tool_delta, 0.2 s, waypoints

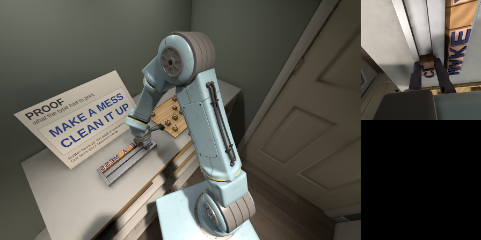R -162 606 359, 0 100 -1, -75 1 66, 25. Head -18 49. Camera 645, 0 75 66, 100 0 0

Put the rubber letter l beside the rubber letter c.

R499501501500500500515
